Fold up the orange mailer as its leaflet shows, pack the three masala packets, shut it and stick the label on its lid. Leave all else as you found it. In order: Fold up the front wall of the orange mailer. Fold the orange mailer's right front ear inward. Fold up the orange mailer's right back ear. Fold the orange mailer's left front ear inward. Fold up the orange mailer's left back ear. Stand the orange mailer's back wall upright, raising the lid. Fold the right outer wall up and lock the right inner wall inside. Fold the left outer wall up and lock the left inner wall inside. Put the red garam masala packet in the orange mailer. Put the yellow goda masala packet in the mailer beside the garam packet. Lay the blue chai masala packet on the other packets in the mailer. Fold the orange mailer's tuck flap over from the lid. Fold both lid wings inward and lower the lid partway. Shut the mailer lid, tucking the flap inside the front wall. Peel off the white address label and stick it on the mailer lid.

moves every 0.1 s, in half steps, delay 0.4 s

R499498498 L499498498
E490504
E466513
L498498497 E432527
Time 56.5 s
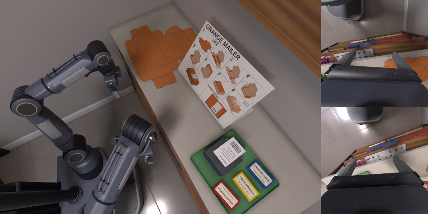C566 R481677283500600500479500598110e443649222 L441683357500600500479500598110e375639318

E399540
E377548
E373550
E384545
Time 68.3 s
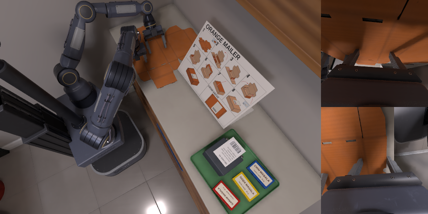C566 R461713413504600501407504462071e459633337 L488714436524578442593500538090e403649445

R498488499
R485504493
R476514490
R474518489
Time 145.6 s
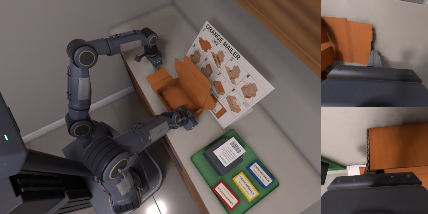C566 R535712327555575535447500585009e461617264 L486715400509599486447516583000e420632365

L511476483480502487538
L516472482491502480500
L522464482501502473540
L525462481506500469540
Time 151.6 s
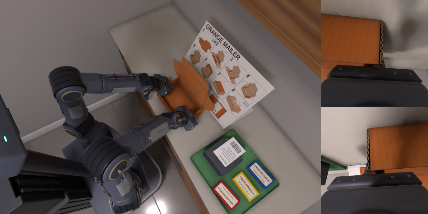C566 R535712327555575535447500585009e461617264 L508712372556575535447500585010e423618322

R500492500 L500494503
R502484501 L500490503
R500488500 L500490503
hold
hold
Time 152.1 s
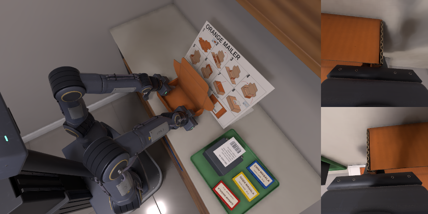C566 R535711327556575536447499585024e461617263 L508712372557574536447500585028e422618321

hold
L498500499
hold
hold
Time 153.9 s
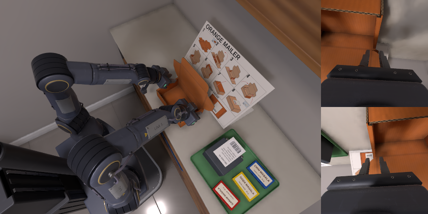C566 R536691327556574536447499585028e461598261 L508692372558573536447500585028e420599321

R498458499e500458503 L498458499e502458501
R498456499e502458501 L498456499e502458501
R498458499e502460501 L498456499e500458500
R498458499e500460503 L498458499e502460501
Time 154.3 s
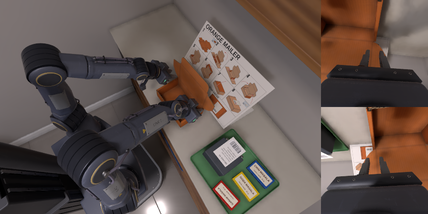C566 R536682327556574536447499585028e460589261 L508683372558573536447500585028e420590321

R498458499e500458503 L498458499e502458501
R498460499e500458503 L498460499e504458501
R498464499e500460510 L498464499e507460501
R498476499e497470513 L498476499e509468502
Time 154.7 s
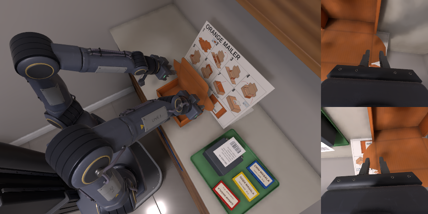C566 R536673327556574536447499585028e460580261 L508674372558573536447500585028e420581321

Le506484502
hold
hold
hold
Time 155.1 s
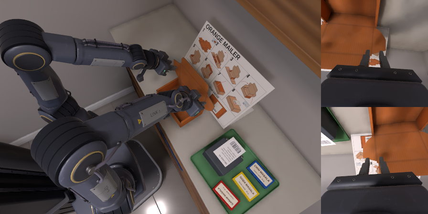C566 R536665327556574536447499585028e460572262 L508666372558573536447500585028e421573321

hold
R523502480490490497505 L498492503479490507503
R551510461477480494513 L498484506458480510505
R574516446467472494500 L501480508450476511500
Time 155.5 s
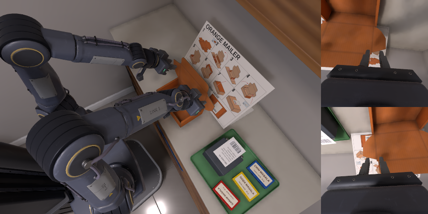C566 R536665327556574536447499585028e460572263 L508666372558573536447500585028e422573322

R587518436461466492516 L501480506449476513500
R593516431459462490500 L500480503449476513500e513512538
R593518428456462491508 L500480503450474511504
R588518424458462492500 L500482503450476511500
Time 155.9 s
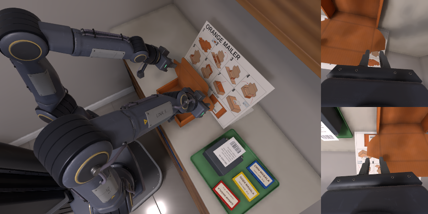C566 R543667322555577533439510579040e471572258 L508664373551582527439513578033e419573331

R583520421459460493507 L498482506450476511500
R569522417461458497500 L499484504450476511500
R557524410462454500504 L501484506449474513500
R537524405465452505500 L502488504449476513500
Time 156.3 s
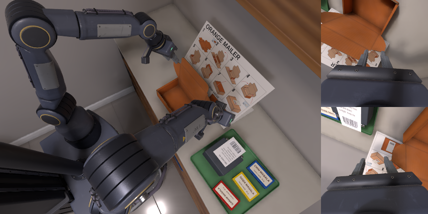C566 R563671308552582522422535552057e489575251 L509660374540592502424532556037e423576339

R517524401468454511500 L502490504450476511503
R493526393472452516500 L502492504448474510500
R474528388474452520500 L503492505448474510500
R456528388477454525500 L502494507450476511500
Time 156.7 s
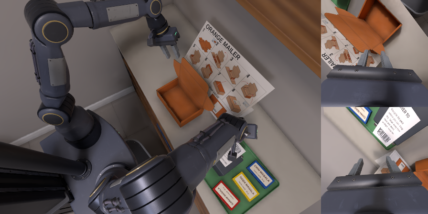C566 R577676289547587515412545513068e499580241 L510657376534591474412540527037e429582348

R443526388479454529503 L504496508449476513500
R436526388482456532500 L504498508449476513500
R436528391482458532500 L504498508448474510500
R447544412484466526500 L505498509450474511500
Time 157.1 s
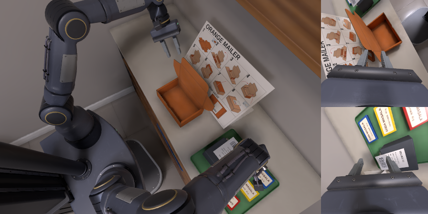C566 R575682267531595510409532474068e501581228 L511655377534579448407537495040e435590358

R462560439489476517500 L507500511450476511500
R481564467494486511500 L508500512450476511500
R493556487 L506500512453476511500
R498532499 L502496507469484506500
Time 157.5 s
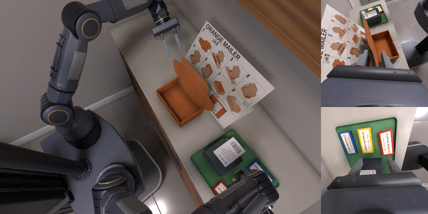C566 R562688244506600503418507444071e500582221 L512655379539559429408520466040e437600367

L499498502
hold
hold
hold
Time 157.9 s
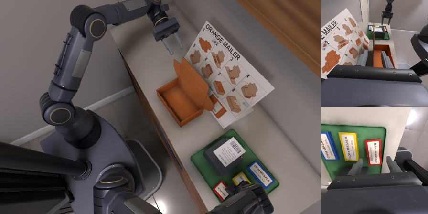C566 R559701238499600500423500437071e507587221 L514655382547536420414497448040e437606374

hold
R497498500 L496498499
L494498501
R497498500
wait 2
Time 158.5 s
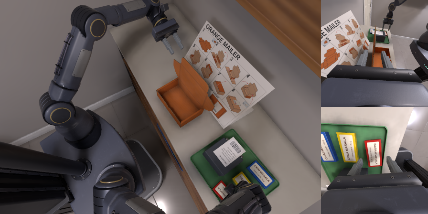C566 R559702238500600500423500437071e507587221 L514655382548535420415496447040e436606374

R500512500500500500497
R501526498
R501534498
R498532499501500498497
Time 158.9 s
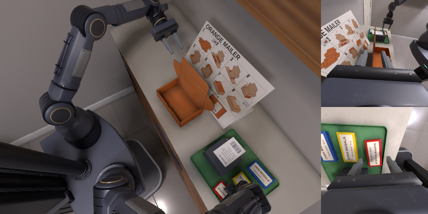C566 R559702238500600500423500437071e506587221 L514655382548535420415496447040e436606374

R498530499
R498526499498500499497
R498516499
R497504500500500500500
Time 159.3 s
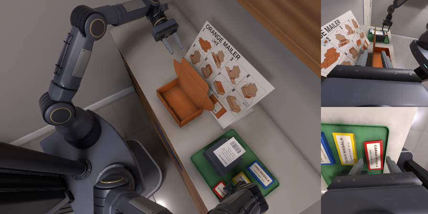C566 R559708238500600500423500437065e511590221 L514655382548535420415496447040e436606374

R497498500
R499496502500500500497
R500498500
R498498499500500500497
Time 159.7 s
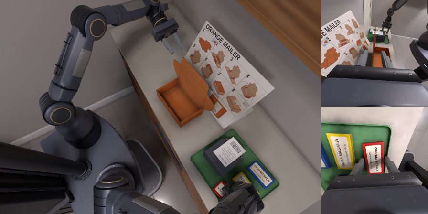C566 R559712238500600500423500437062e513592222 L514655382548535420415496447040e436606374

hold
R497498500501500498497
hold
R497500500500500500497
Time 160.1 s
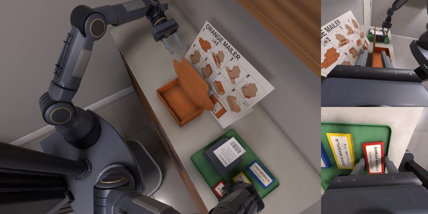C566 R559712238500600500423500437056e513592222 L514655382548535420415496447040e436606374

hold
hold
hold
R505476504
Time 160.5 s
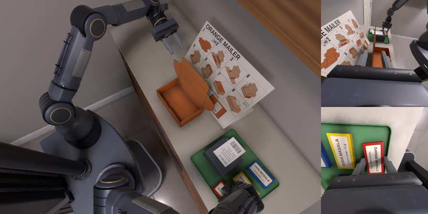C566 R559712238500600500423500437054e513592222 L514655382548535420415496447040e436606374

R511452509
R513424510
R505406507
R497396510500504500500
R487402526500510500500
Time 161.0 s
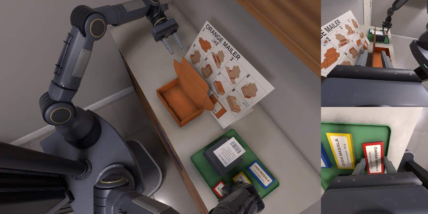C566 R560709238500600500423500437054e511590222 L514655382548535420415496447040e436606374

R470440560500526500500
R455478595500542500500
R446502610500548500500
R446504613500548500500
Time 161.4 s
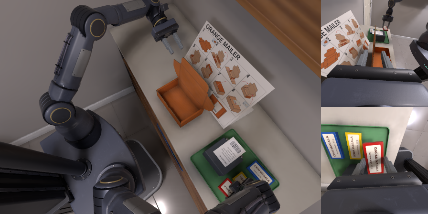C566 R561689241500600500421500438054e500582221 L514655382548535420415496448040e436606374

R446504610500548500500 L498498499
R446504610500550500500
R444504612503550500500
R446504610503548500500
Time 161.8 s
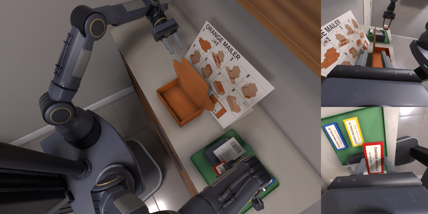C566 R552685261500600500407500464054e498580227 L514655382548535420415496447040e436606374

R446504610500548500500
R447504611500550500500
R447504609502548501500
R444504612502550501500
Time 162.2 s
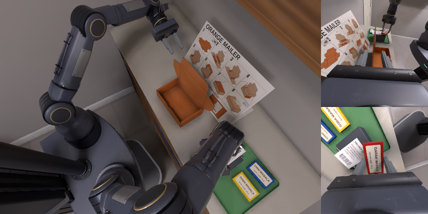C566 R541686285501600500400501499054e500580239 L514655382548535420415496447040e436606374

R446504610501550498500
R447504609501548498500
R447502609502548501500
R449504610502548501500
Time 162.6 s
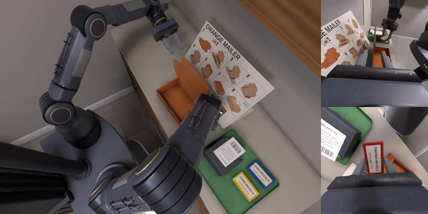C566 R530687309500600499406500534054e500582256 L514655382548535420415496447040e436606374

R450506608501548498500
R452514602501546498500
R465538577503532500500
R485564544502520501500
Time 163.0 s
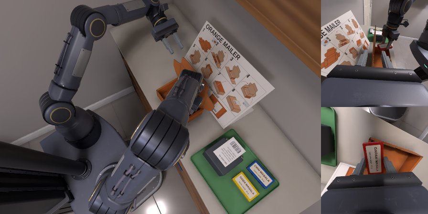C566 R518688333500600499424500565054e495587274 L514655382548535420415496447040e436606374

R499578520
R505576507
R504564501
R502546497501500498512
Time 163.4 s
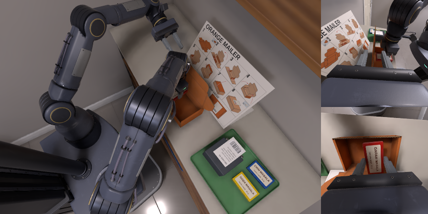C566 R510695352500600499445501583054e491595290 L513655382548534420415496447040e436606374

R501526496
R500510497
R501500498
hold
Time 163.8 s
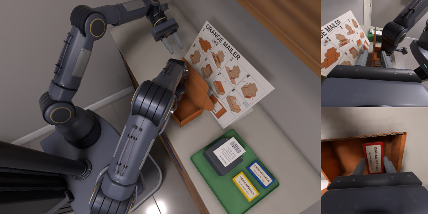C566 R511710355500600500447500585054e493603296 L514655382548535420415496447040e436606374

hold
hold
hold
hold
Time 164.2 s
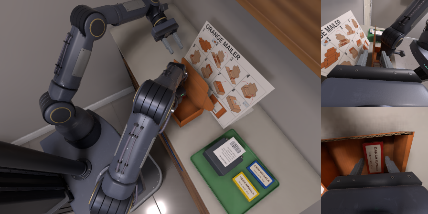C566 R511712354500600500447500585066e493603296 L514655382548534419415496447040e436606374

hold
R501498496
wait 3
R497472495
R495442493
R498414486500496500500
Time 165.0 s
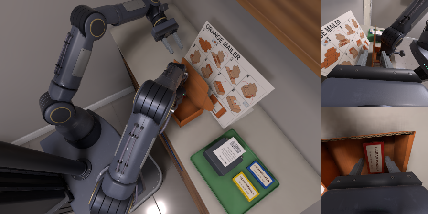C566 R511712354500600500447500585066e493603296 L514655382548534419415496447040e436606374

R505410471500490500500
R530436440503478500500
R555472411506466499503
R572490394506458499500
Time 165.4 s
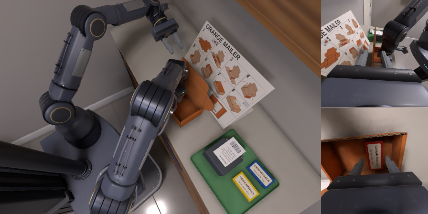C566 R511702353500600500446500584066e491597292 L514655382548534419415496448040e436606374

R570494392506456499500
R570496392504458498500
R569498394504458498500
R569498394503456500500
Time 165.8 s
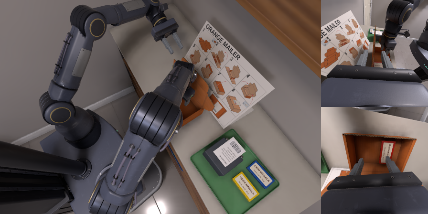C566 R521693337501600503429498570066e497588275 L514655382548534419415496448040e436606374

R570498392506456499500
R569496394506458499500
R569496391504456498500
R568498395504456498500
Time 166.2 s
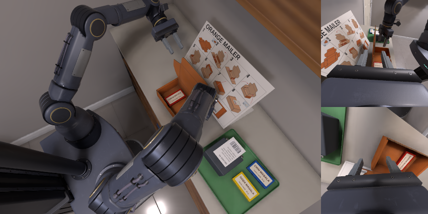C566 R536692314500600507410497544069e505585256 L514655382548535419415496447040e436606374

R568498395504456498500
R568496395504458498500
R569496394504458498500
R570498392506456499500
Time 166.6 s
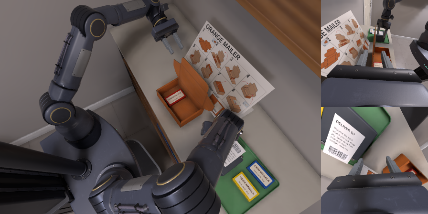C566 R551692291498599510401496514069e509586239 L514655382548535420415496447040e436606374

R566498394506456499500
R567498393504456498500
R564500400505458497500
R554520415504464498500
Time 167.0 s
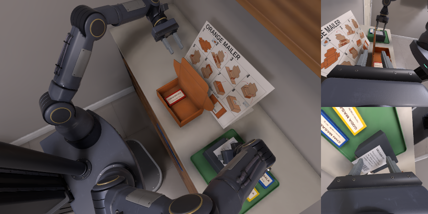C566 R565692269495599513402497482069e512590227 L514655382548535420415496447040e436606374

R539542434504470498500
R518556471501482498500
R501554496
R495532506
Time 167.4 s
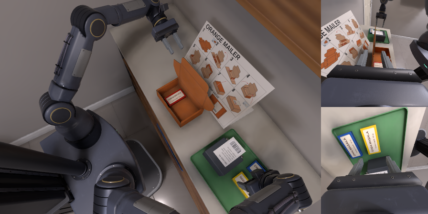C566 R579693247492599515411499454069e518598219 L514655382548535420415496447040e436606374

hold
hold
hold
hold
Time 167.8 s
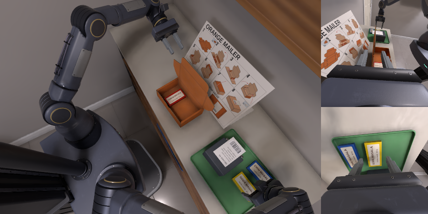C566 R582704244491598515415500447069e522604217 L514655382548535420415496447040e436606374

R496498502
hold
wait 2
R498512503
R496526505
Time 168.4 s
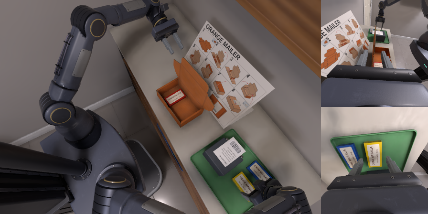C566 R581704244491599515415500447069e522604217 L514655382548535420415496447040e436606374

R495532506
R493532505500500500497
R493530505
R495526503
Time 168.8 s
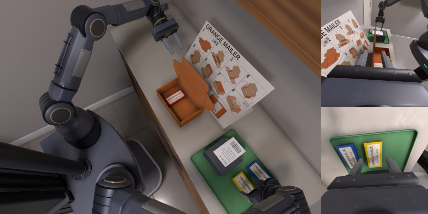C566 R581706245491599515415500447069e523605218 L514655382548535420415496447040e436606374

R496514502
hold
R498498499500500500497
hold
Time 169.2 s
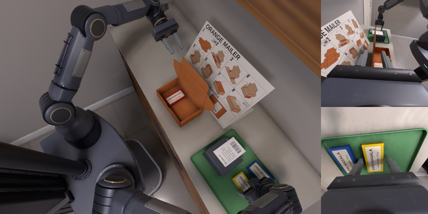C566 R581713246491598515415500447069e526608218 L514655382548535420415496447040e436606374

R497498500500500500497
hold
R499498502501500498497
hold
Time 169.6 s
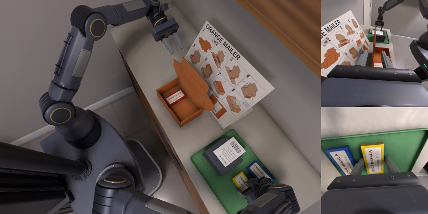C566 R580714246490598514415500447063e526609218 L514655382548535420415496447040e436606374

R498498499500500500497
hold
R497498500500500500497
hold
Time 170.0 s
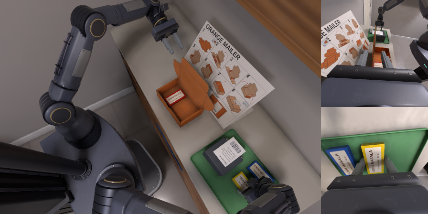C566 R581714246491598515415500447057e526609218 L514655382548535420415496447040e436606374

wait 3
R498472499
R498444499
R497416500
R496400502
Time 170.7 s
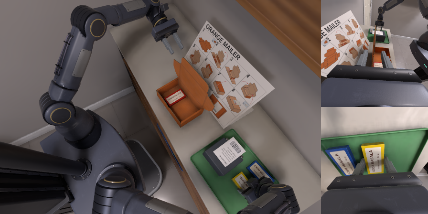C566 R580714246491598515415500447054e526609218 L514655382548535420415496447040e436606374

R488390506496504499500
R473392512491510498500
R443412526482518496500
R417426536474526494500
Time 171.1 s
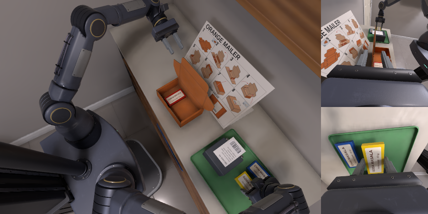C566 R580698246491598515415500447054e520601218 L514655382548535420415496448040e436606374

R401434544469530494500
R401440544469532494500
R401444551471536492500
R401452560473538492500
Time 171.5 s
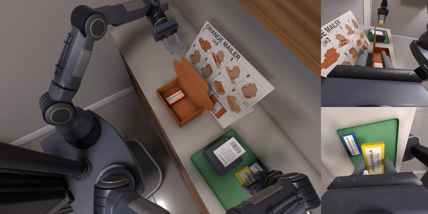C566 R570679251495600503409497459054e507587222 L514655382548535420415496448040e436606374

R409468573481542492500
R415482588488548493500
R425502601498550493500
R437518605505550491500
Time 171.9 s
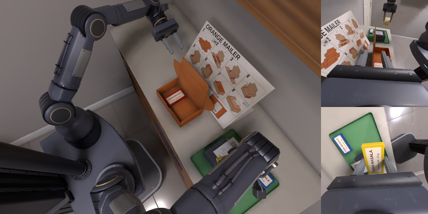C566 R549667262499599483401497484054e494578226 L514655382548535419415496448040e436606374

R446532610510552490500
R456540613516552490500
R466546613520550488500
R469552616523550487500
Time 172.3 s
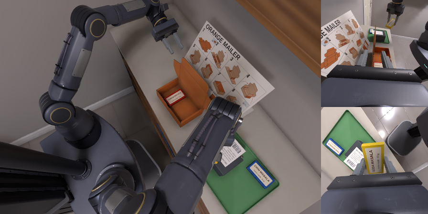C566 R533667283499598480402503519054e495578234 L514655382548535420415496448040e437606374

R473554614524548486500
R475556615524548486500
R477556612524548486500
R480558602523544487500
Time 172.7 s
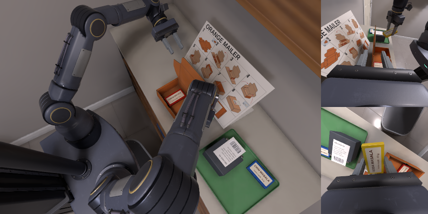C566 R525677308502600492416506554054e499580248 L514655382548535420415496447040e436606374

R489568575517532491500
R498580547512518494500
R507582521505508497500
R508580506
